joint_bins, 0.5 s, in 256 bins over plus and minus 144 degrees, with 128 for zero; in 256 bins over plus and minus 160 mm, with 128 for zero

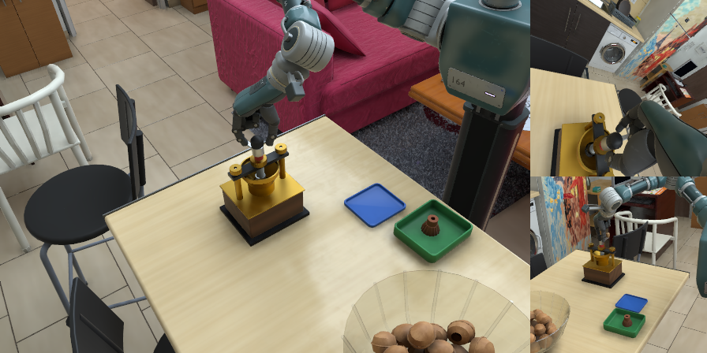R joints 125 40 -118 105 78 -89 105, 567 -185 211, -1 -1 -100, 70 -71 0, 21, tips 15 21 125, 15 71 126, 6 44 66, -10 41 58, -22 41 52. Torso joints 678. Camera 1013 425 796, -45 -59 -67, -76 65 -7

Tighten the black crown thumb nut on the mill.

126 141 131 129 136 153 74 57 128 129 128 128 128 128 128 128 131 128 127 132 128 127 131 128
